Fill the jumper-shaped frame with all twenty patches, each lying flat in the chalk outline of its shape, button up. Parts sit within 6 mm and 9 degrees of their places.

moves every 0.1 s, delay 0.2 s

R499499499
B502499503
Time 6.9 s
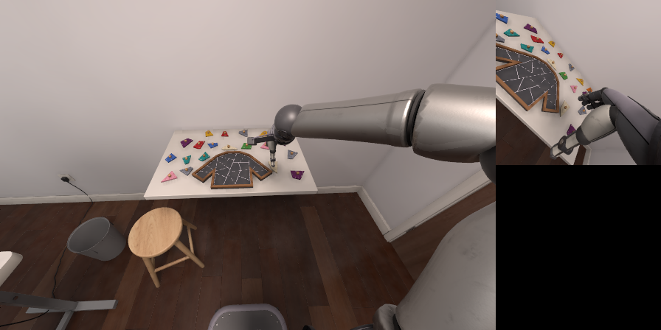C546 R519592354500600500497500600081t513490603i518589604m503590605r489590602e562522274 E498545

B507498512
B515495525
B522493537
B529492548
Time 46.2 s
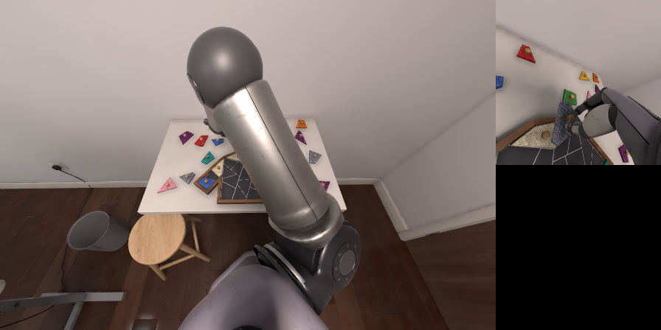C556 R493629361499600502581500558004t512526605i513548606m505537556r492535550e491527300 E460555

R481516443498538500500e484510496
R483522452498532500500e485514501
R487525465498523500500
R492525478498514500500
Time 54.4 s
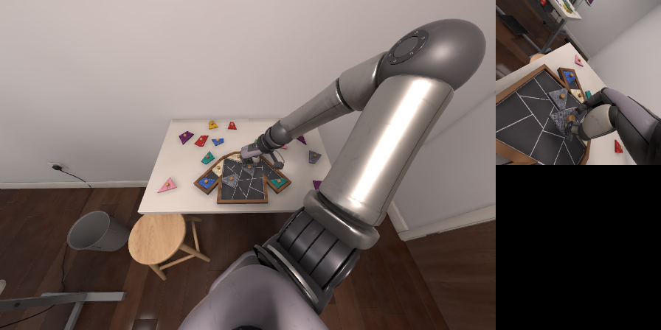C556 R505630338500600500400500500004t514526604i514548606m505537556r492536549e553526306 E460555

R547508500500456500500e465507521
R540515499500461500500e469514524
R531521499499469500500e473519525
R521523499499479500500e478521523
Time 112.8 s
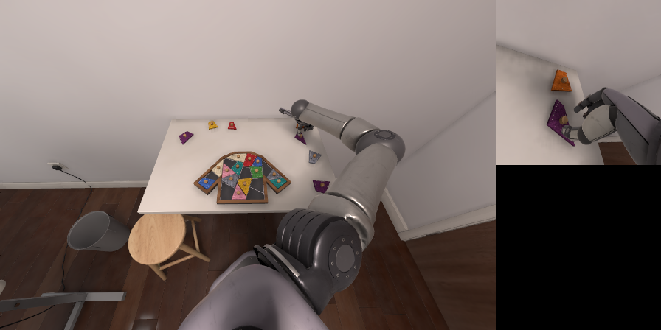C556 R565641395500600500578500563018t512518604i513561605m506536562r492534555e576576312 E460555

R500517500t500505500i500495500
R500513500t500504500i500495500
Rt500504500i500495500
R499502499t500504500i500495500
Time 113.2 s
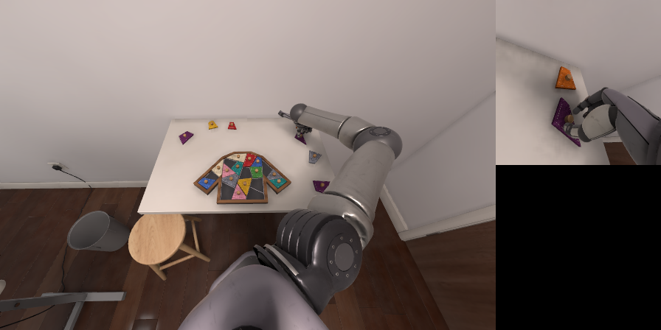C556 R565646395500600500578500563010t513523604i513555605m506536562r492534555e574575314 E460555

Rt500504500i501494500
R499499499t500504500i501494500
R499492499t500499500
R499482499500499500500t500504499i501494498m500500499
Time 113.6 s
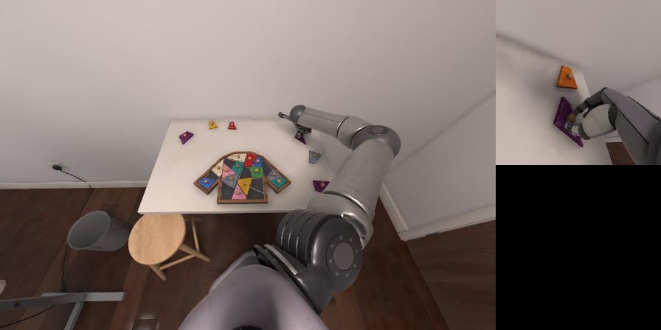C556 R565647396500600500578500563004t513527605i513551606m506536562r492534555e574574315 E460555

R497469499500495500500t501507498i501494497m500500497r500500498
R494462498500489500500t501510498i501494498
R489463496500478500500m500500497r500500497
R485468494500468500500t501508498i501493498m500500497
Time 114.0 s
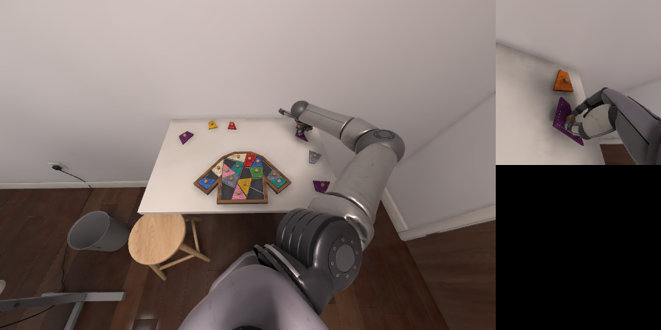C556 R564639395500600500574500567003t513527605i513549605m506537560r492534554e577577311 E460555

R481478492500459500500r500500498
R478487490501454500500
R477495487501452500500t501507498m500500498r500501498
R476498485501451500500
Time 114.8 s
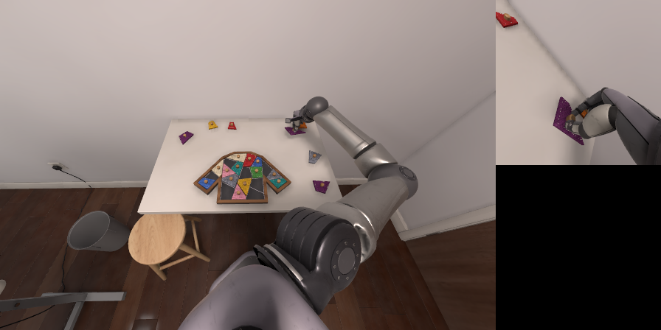C556 R549630387500600499477501597003t513527605i513549606m506537556r492535550e586590297 E460555

R475499475501451500500
R474499474500451500500e498503502
R473499471500451500500e497503504
R473499469500451500500e496500507
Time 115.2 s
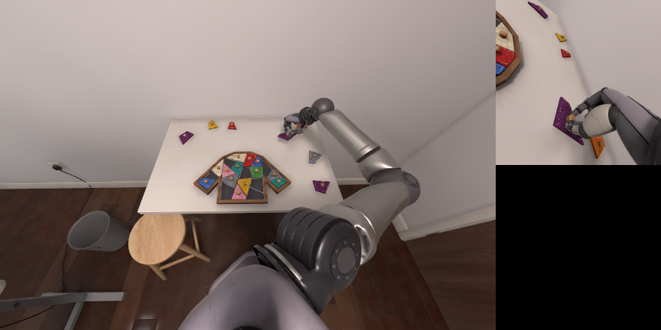C556 R542630380500600500433500574003t513527605i513549606m506537556r492535550e586591295 E460555

R473499467500451500500e495498509
R473499465500450500500
R472499463500450500500
R472500461500451501500
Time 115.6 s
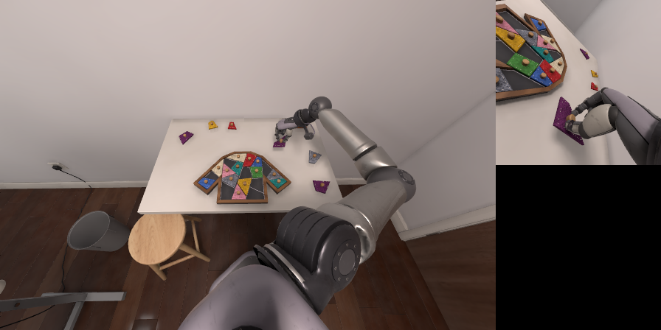C556 R533630369500600500404500526003t513527605i513549606m506537556r492535550e585591298 E460555

R473503460500453501500
R475508461500456500500
R479515466500462500500
R483521472500470500500
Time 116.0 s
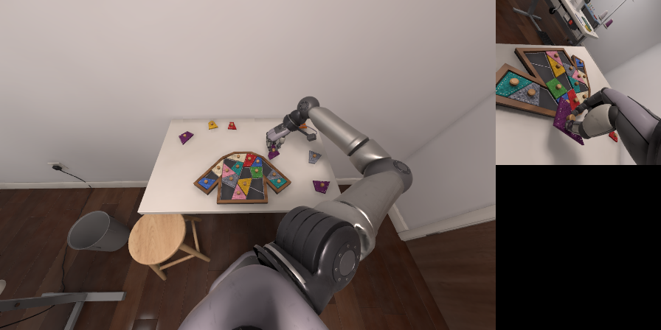C556 R523632355500600500406500466003t513527605i513549606m506537556r492535550e583587302 E460555

R488524480500479500500
R492523487500488500500
R496516494500494500500
hold
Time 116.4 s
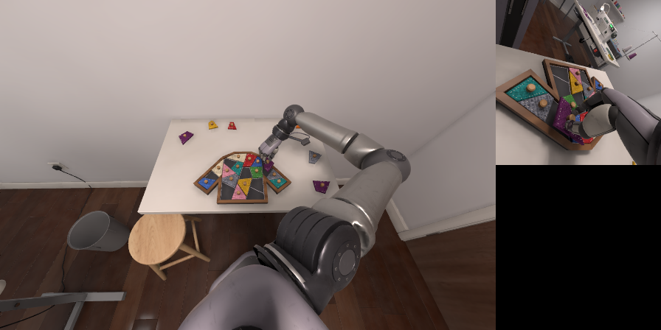C556 R519640348500600500417500444003t513527605i513549606m506537556r492535550e581584306 E460555

hold
hold
hold
R500502499500504500500
R500504499500507500500
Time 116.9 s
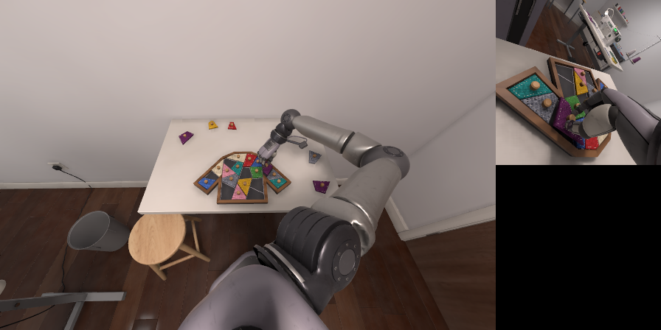C556 R519641348500600500418500443003t513527605i513549606m506537556r492535550e581583307 E460555

R500505499500507500500
R499504499
R499504499t502507498
R499504499
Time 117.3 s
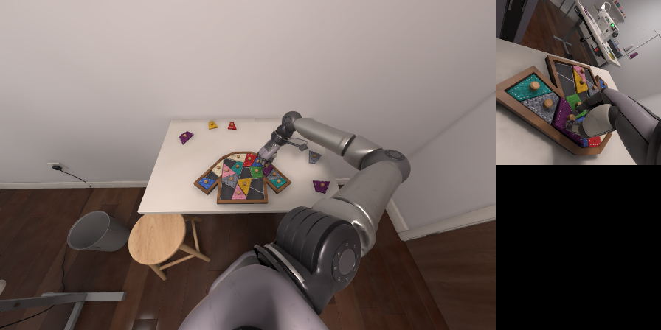C556 R519643348500600500414500449003t513527605i513549606m506537556r492535550e582584305 E460555

R499505500
R500505500
R500504500
hold
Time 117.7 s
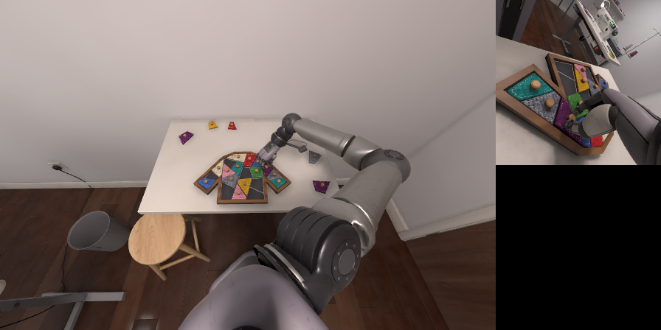C556 R519645348500600500414500449003t513527605i513549606m506537556r492535550e581584305 E460555

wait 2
R499499499t500504499i500497499
R499498499t500501500i500500501
R499495499t500498500i500502500
R500491500t500497500i500502500
R502485500500501500500t501496500i500503499
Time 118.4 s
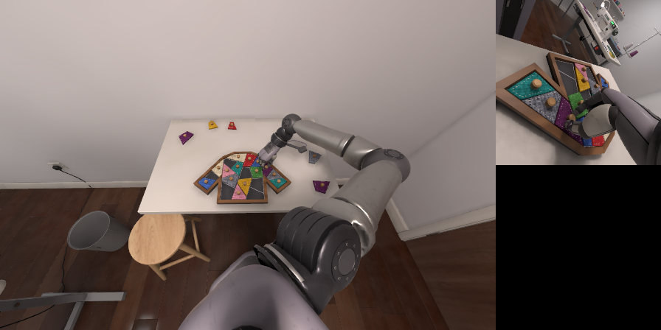C556 R519645348500600500414500449005t513526605i513551607m506537556r492535550e581584305 E460555

R506479502t500493500i499508500m500500502r500500501
R518477505500504500500i500509500m500500504r500499503
R532479509500506500500m500500504r500499504
R549484514500509500500i500503499m500500504r500499504e508520481
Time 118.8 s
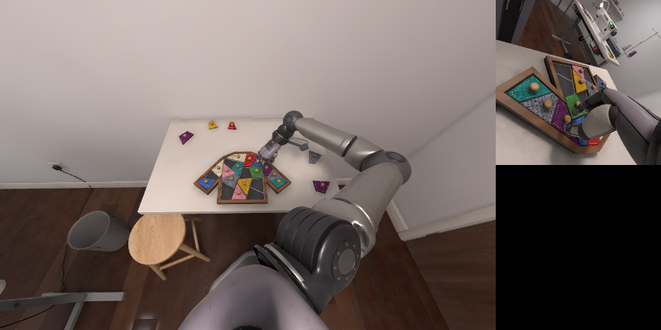C556 R522638349500600500413500451015t513520605i513558606m506537558r492535551e583586303 E460555

R561489517500511499500
R569494519499513499500m500500502
R573498520499514499500
R573501520500514500500
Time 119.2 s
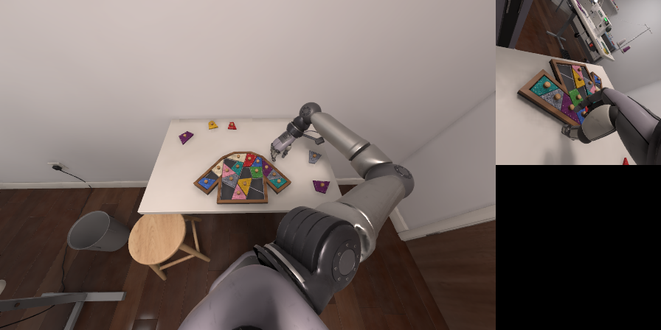C556 R540634354500600500408500461018t513518605i513560605m506536561r492534555e585592297 E460555

R570503520500513500500
R561508517500511499500
R551512515500509499500
R537516511500507499500
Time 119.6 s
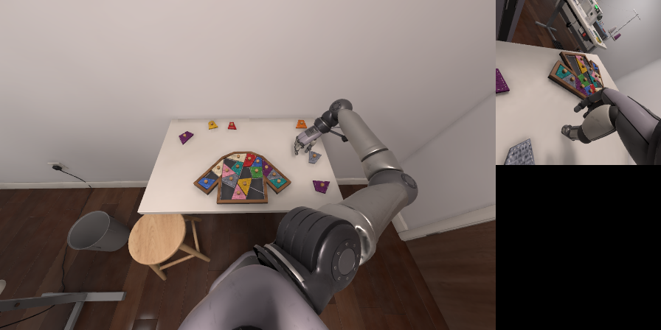C556 R564635361499600500403499476018t513518605i513561605m506536562r492534555e586591296 E460555

R524516507e495498509
R513512504e495502505
R505506501501501499500e498502502
hold
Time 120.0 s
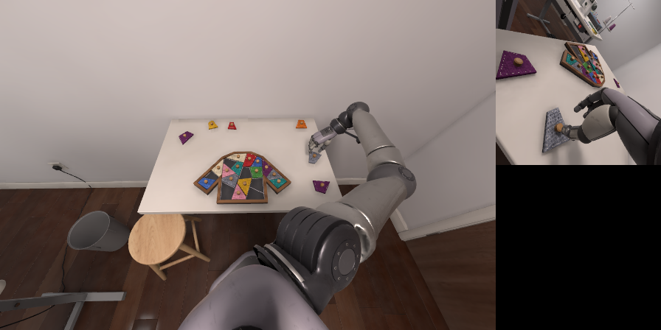C556 R574640364499600500402499482018t513518605i513561605m506536562r492534555e584590299 E460555

hold
hold
R499508501t500506499i500497500
R499516502i500496500
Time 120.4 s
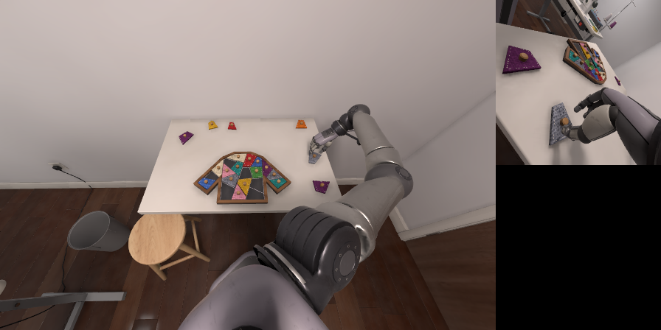C556 R575641364500600500402500483018t513518605i513561605m506536562r492534555e584590299 E460555

R499517502t500506500
R499513500i500496500
Rt500503500i500496500
R499502499t500504500i500496500
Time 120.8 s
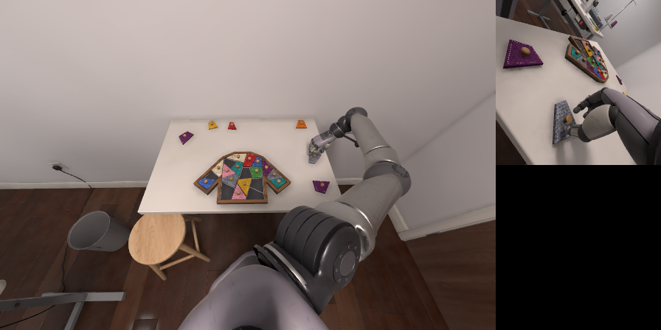C556 R575646364500600500402500483010t513524605i513557605m506536562r492534555e583590300 E460555

Rt499504500i500496500
R499499500t499505500i500496500
R499492500t499500500i500496500
R498482499
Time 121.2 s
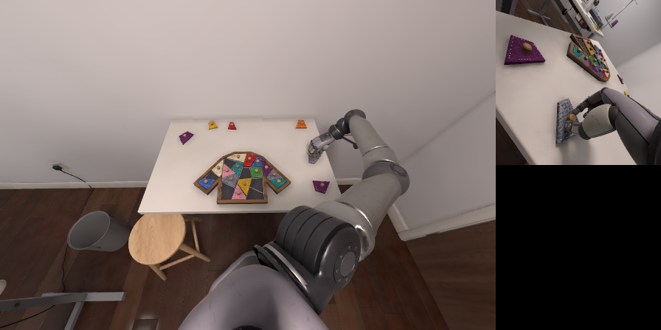C556 R575647365500600500402500483005t513527605i513552605m506536562r492534555e583591301 E460555

R493471495500495500500t501505499i501496499
R485465489499489500500t501509497i501496498m500500498r500500498
R472464480500479500500t501510498i501495499m500500497
R459469471500470499500t501508498i501495498r500500497e505502492
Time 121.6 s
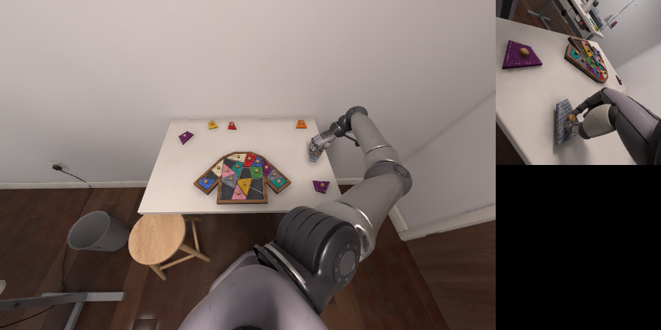C556 R574641364500600500402500480004t512527605i513550605m506536562r492534555e584589299 E460555

R449478464500462499500t501506498i501493498m500500497e504500494
R443487460500457500500i501493498r500500498e502495499
R440494458499455500500
R439498458499454501500m500500498r500501498
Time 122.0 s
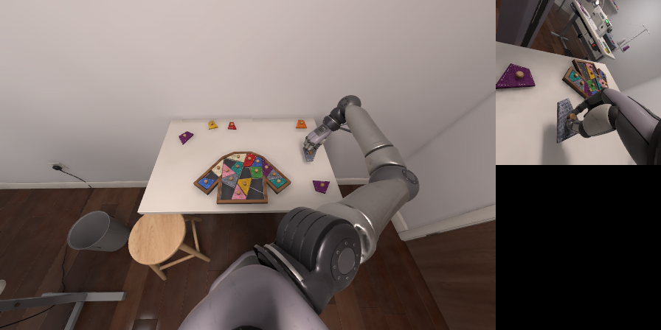C556 R558631353501600501419501442002t513529604i513551605m506537558r492534552e586589297 E460555

R439500457499453500500
R438500457499453501500
R438500457499453501500
R439501457499454501500
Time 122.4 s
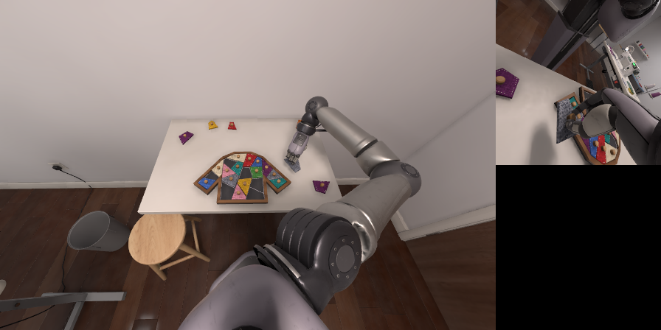C556 R540630341501600501454501411003t513529604i513551605m506537556r492535550e584585301 E460555

R441504458499456500500
R445509460499458500500
R453516466499464500500
R462521472499471501500
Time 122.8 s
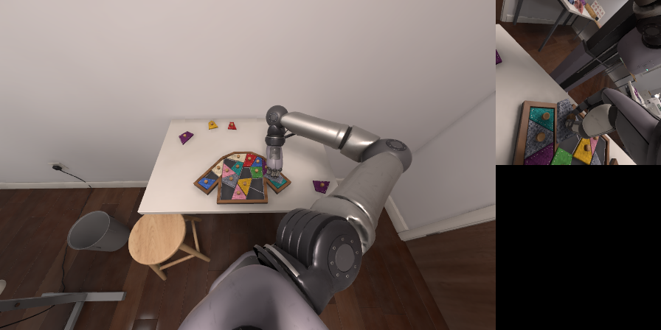C556 R518631326501600501512501401003t513529604i513551605m506537556r492535550e574574314 E460555

R474523481499481501500
R484522488499488501500
R492515494
hold
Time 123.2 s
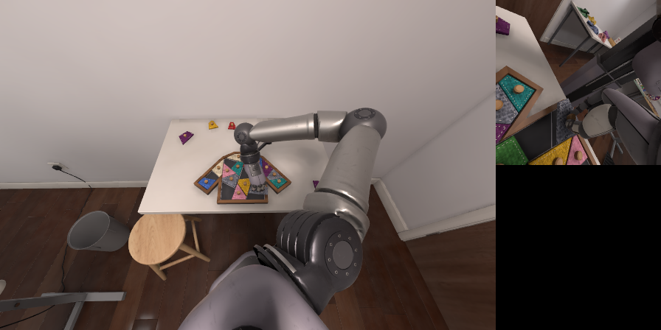C556 R508638319500600500537500407003t513529604i513551605m506537556r492535550e561566323 E460555

hold
hold
hold
R499503500
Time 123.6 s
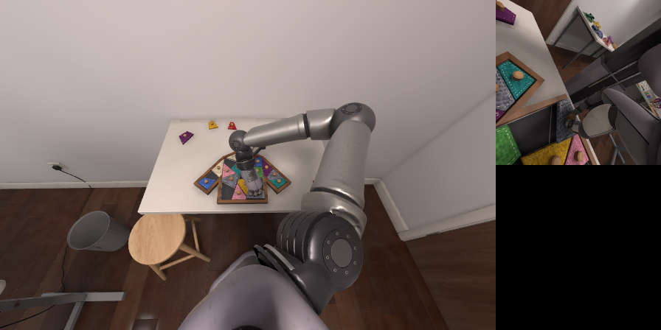C556 R507641318500600500540500408003t513529604i513551605m506537556r492535550e559566324 E460555

R499505501
R500506501
R500505501
R500504500
R499504499
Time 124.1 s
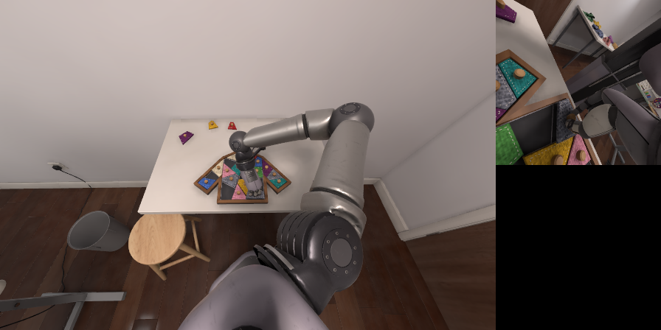C556 R507643318500600499540500408003t513529604i513551605m506537556r492535550e559567325 E460555

R499505499
R499506499
hold
R500502500
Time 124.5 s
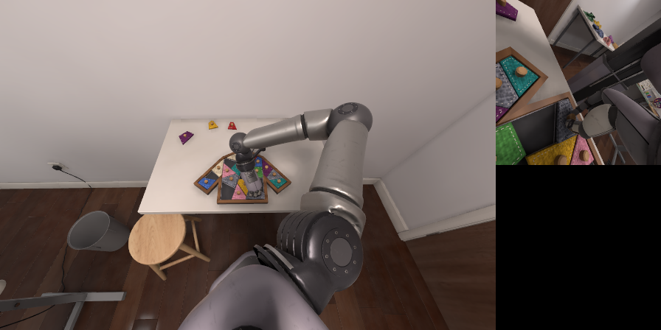C556 R507644318500600499540500408003t513529604i513551605m506537556r492535550e558567325 E460555

hold
hold
R500499500t500503499i500497499
R500498500t501500500i501500500
R500495500t500499500i500502500
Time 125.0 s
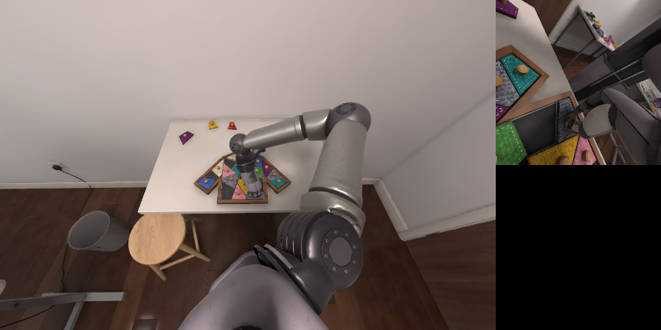C556 R507645318500600499540499408003t513528604i513551605m506537556r492535550e558567325 E460555

R499492499t500497500i500503500
R499488499t500496500i500504500
R499484499t500492500i500507500m500500502r500500501
R500479499i499506500m500500504r500499503
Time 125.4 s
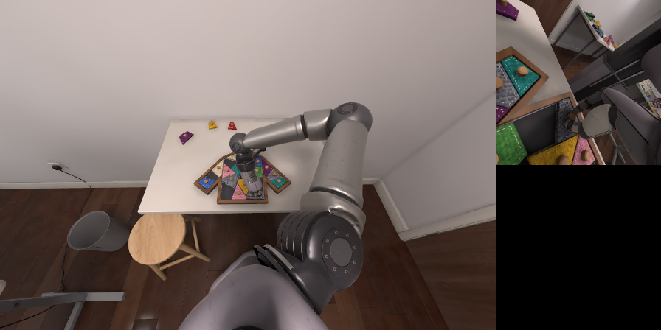C556 R507643318500600500540500408007t513525604i514554605m506537556r492535550e558566325 E460555

R500474499t499495500m500500505r500499504
R500474499i499502500r500499504
R499477499m499500502
R499485499t500499500
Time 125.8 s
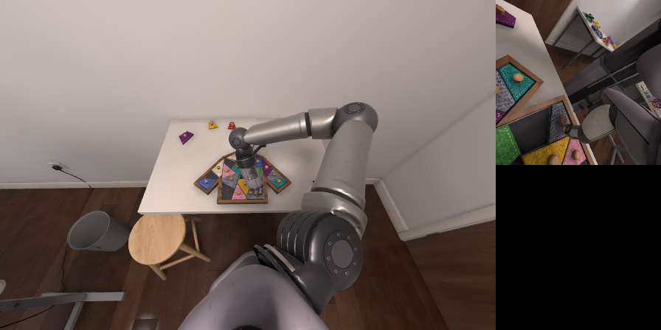C556 R507636318500600500540500408016t513519604i513560605m506536560r492534553e561565323 E460555

Rm500500501
Rm500500501
hold
hold
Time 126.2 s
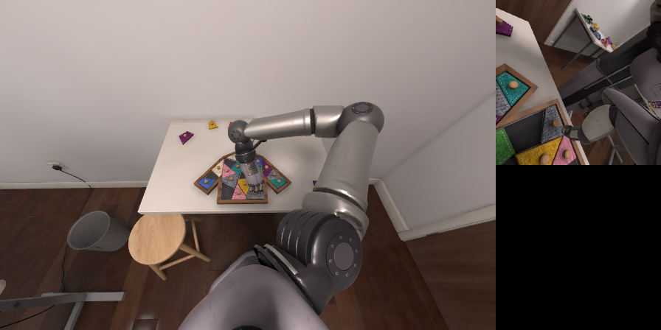C556 R507632318500600500540500408018t513518604i513561605m505536562r492533555e562565323 E460555

B501496505
B505485519
B511471537
R501501503500500500500 B515461549
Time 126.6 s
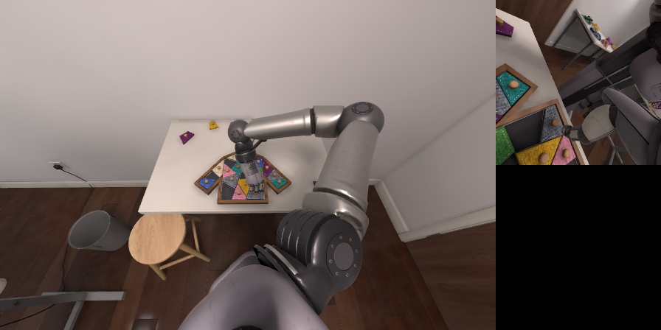C555 R507631319500600500540500408018t513518604i513561605m505536562r492533555e563565324 E460555

B515460551
B512466543
B507480527
hold
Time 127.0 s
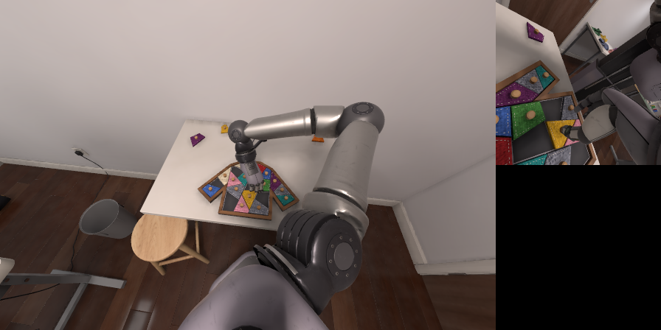C556 R507632318500600499540500408018t513518604i513561605m505536562r492533555e561565321 E460555

hold
R499498497
hold
hold
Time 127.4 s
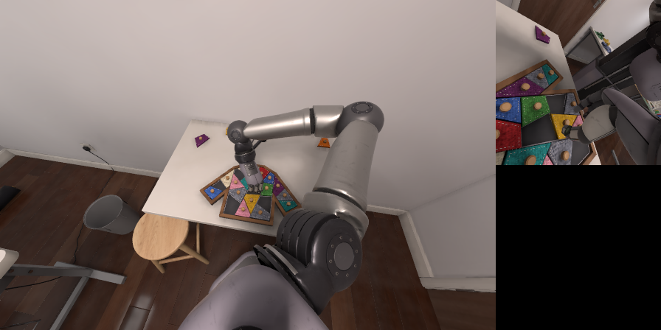C556 R507631318500600500540500408018t513518604i513561605m505536562r492533555e562565323 E460555

hold
hold
hold
hold
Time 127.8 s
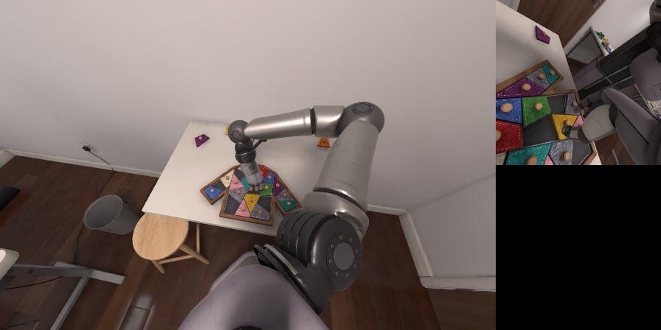C556 R507631318500600500540500408018t513518604i513561605m505536562r492533555e562565322 E460555

hold
R499499506500506500500
R499499514500513500500
R498500524500521500500
R498500531500528500500
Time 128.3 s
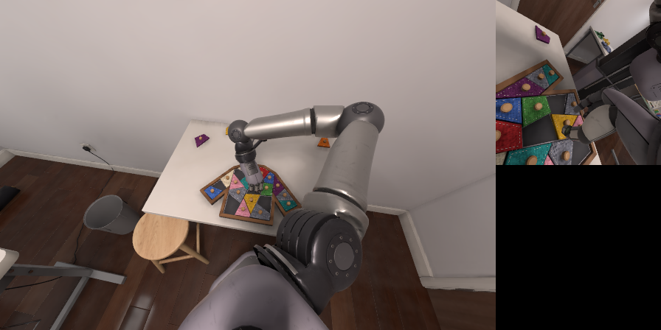C556 R507631319500600500537500407018t513518604i513561605m505536562r492533555e563565322 E460555

R497500540500535500500
R497499547500542500500
R497499552500546500500
R497499555501548500500
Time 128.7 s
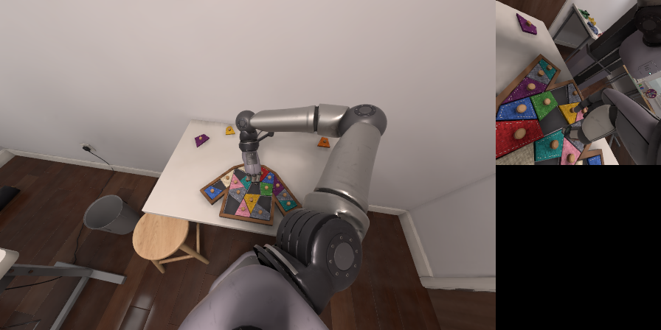C556 R506631331500600500504500400018t513518604i513561605m505536562r492533555e564566321 E460555

R497499556501549499500
R496499556501550499500
R496499556500550500500
R497500556500550500500
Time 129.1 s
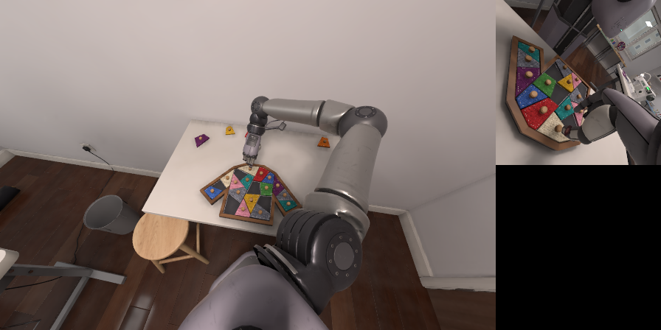C556 R505631349500600500449500414018t513518604i513561605m505536562r492533555e564566322 E460555

R497499557501549500500
R497499557501549500500
R496499556501550500500
R496500556501550500500
